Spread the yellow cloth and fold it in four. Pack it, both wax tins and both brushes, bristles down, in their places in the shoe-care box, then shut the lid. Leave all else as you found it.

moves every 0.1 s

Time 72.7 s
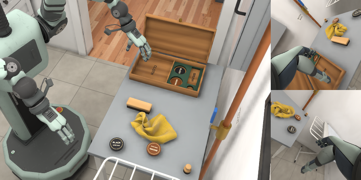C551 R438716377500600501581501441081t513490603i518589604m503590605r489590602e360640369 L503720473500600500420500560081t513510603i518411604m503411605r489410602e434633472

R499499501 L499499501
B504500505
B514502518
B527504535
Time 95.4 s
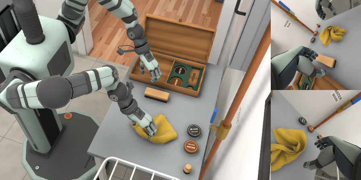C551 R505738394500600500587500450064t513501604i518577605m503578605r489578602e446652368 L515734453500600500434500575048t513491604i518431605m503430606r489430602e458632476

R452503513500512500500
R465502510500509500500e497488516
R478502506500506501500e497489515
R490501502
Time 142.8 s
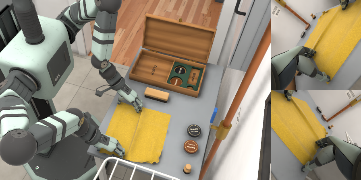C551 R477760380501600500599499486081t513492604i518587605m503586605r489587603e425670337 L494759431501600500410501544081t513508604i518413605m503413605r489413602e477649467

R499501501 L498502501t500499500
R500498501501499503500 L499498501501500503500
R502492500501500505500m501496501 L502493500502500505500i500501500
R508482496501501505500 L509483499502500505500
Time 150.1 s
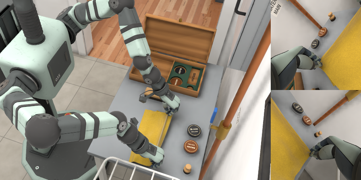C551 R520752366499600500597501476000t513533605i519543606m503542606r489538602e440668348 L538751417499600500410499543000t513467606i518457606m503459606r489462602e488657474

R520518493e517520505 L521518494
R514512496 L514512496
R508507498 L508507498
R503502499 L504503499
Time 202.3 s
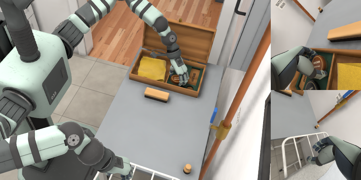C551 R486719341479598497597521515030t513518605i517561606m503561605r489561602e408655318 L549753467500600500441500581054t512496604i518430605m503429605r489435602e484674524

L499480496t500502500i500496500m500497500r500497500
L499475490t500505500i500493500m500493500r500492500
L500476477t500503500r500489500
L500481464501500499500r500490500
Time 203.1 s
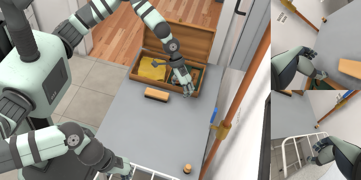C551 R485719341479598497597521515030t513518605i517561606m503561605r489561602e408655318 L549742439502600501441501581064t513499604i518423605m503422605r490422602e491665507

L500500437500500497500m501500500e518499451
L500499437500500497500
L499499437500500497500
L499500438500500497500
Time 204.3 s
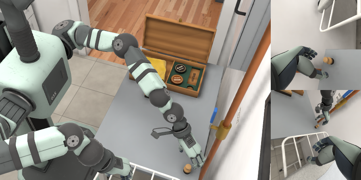C551 R485719340479598497597521515030t513518605i517561606m503561605r489561602e407655318 L549743362512599502441506581064t513499604i518423605m504422605r490422602e490677438

L500498489
hold
hold
L500499502
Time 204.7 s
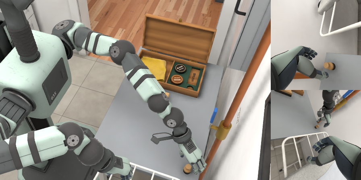C551 R485719341479598497597521515030t513518605i517561606m503561605r489561602e407655318 L550742359513599501441507581064t513499604i518423605m504422605r490422602e489679434

hold
hold
hold
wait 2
L499499503
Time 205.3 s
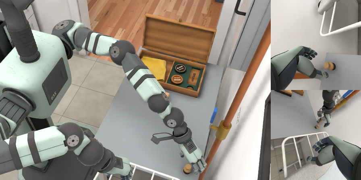C551 R485719341479598497597521515030t513518605i517561606m503561605r489561602e407655318 L550742359514599501441507581064t513499604i518423605m504422605r490422602e489679434

hold
L499499503
hold
hold
hold
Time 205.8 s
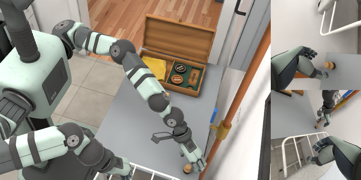C551 R485719341479598497597521515030t513518605i517561606m503561605r489561602e407655318 L550742359514599501441507581064t513499604i518423605m504422605r490422602e489679435

L499505501t500496500i500503500m500503500r500504500
L499511502t500492500i500507500m500507500r500507500
L499519502t500490500i500510500m500509500r500510500
L499523502t500495500i500505500m500505500r500505500
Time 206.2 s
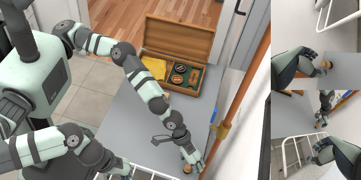C551 R485719341479598497597521515030t513518605i517561606m503561605r489561602e407655318 L550748359514599502441507581049t513491604i518431605m504429605r490430602e489681435

L499521501t500495500i500505500m500505500r500505500
L499515501i500502500m500501500
L499507502t501484498i500509499m500505499
L499502502t500499500i500501500m500503500
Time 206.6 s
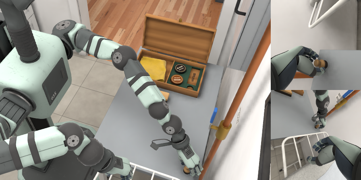C551 R485719341479598497597521515030t513518605i517561606m503561605r489561602e407655318 L550754359514599501441507581034t513482604i518437605m504433605r490434602e490685434

Lt500492499i500505499m500504499
Lt499506501i500497501m500500501
Lt499501500i500501500m500501500r500501500
Lt500498500i500504500m500504500r500505500
Lt500496500i500505500m500505500
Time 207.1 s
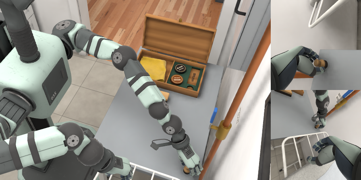C551 R485719341479598497597521515030t513518605i517561606m503561605r489561602e407655318 L550754359514599501441507581032t513482604i518439605m504437605r490436602e490686434

Li500504500m500505500r500505500
Lt500497500i500504500m499505500r500504500
Lt500497500i500505500m499505500r500504500
Lt500497500m500505500r500504500
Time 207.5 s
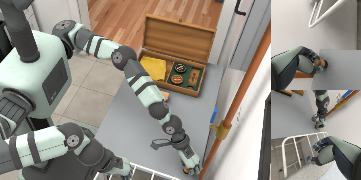C551 R485719341479598497597521515030t513518605i517561606m503561605r489561602e407655318 L550754359514599501441507581022t513479604i518444605m503443605r490442602e490686434

Lt500497500i500505500m500505500r500504500
Lt500497500i500505500m500505500r500504500
Lt500496500i500505500m500505500r500504500
Li500505500m500505500r500504500
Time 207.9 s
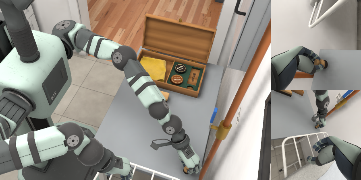C551 R485719341479598497597521515030t513518605i517561606m503561605r489561602e407655318 L550754359514599501441507581013t513476604i518450605m503449605r490447602e490685434

Lt500496500i500505500m500505500r500504500
Lt500498499i500501499m500501499r500505500
Lt500494498i500503498m500501499r500507500
Lt501489497i499505498
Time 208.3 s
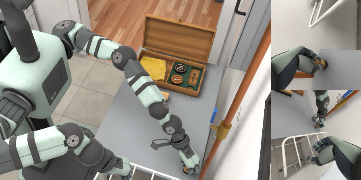C551 R485719341479598497597521515030t513518605i517561606m503561605r489561602e407655318 L550754359514599501441507581011t513475604i518451605m503450605r490453602e490685434

Lt501489497m500503499
L499498502i499506498m501504498r500502500
L499494502i500507498m501505498
L499489502
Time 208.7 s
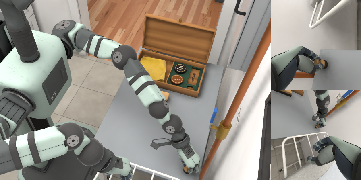C551 R485719341479598497597521515030t513518605i517561606m503561605r489561602e407655318 L550753359514599501441507581010t513473604i518451605m503450606r490456602e490685434

L499480505
L500474509t500494498i500504498m500504498e503487508
L501470516
L502472524500499500500
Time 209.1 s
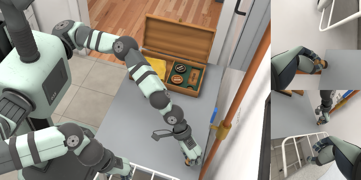C551 R485719341479598497597521516030t513518605i517561606m503561605r489561602e407655318 L550742364514599501441507581010t513474604i518452605m503450605r490456602e491678439

L504479536500498500500i499504499m500503499
L506488547500497500500
L507494555500496501500
L507498559500495501500
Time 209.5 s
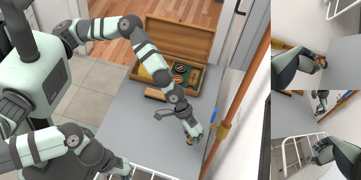C551 R485719341479598497597521516030t513518605i517561606m503561605r489561602e407655318 L553737383513599502437507578010t513474604i517452605m503450605r490456602e495668455

L507499559500495500500
L507499559500496500500
L508499560500496500500e502496547
L508500560500495500500e500499546
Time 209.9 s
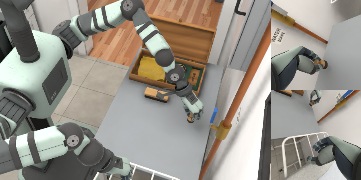C551 R485719341479598497597521515030t513518605i517561606m503561605r489561602e407655318 L557737408514599503432508573010t513474604i517452605m503450605r490456602e497663476

L508500560500495501500e497500544
L507499559500496501500e495501542
L507499559501496500500e493502541
L507499558500495500500
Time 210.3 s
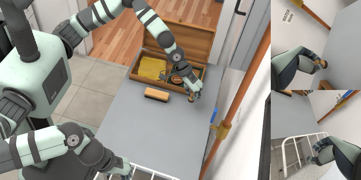C551 R485719341479598497597521515030t513518605i517561606m503561605r489561602e407655318 L561737433513599504428507569010t513474604i517452605m503450605r490456602e495663495

L507500557500495500500
L507502554500496500500
L505506543500497500500
L503511531500497500500
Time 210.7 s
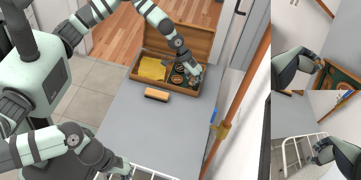C551 R485719341479598497597521515030t513518605i517561606m503561605r489561602e407655318 L563739454513599504424507564010t513474604i517452605m503450605r490456602e490665510

L502513517
L500511507
L499506501
hold
